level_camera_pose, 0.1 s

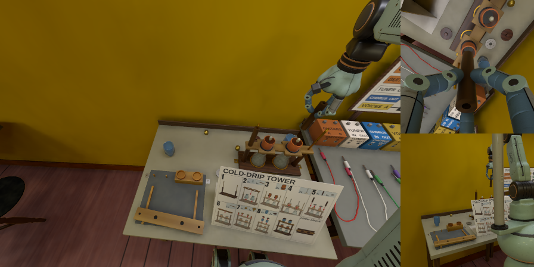R 373 369 378, 1 100 -1, 9 0 100, 14, tips 0 -14 146, 11 7 145, -16 9 146. Base. Head 6 52. Camera 1516, 0 79 62, 100 0 0
R593592345501600499509500600014t500500500i500500500m500500500 B500500500 E500500

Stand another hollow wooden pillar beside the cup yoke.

R606591346502600499509500600000t500514493i480493488m521488487
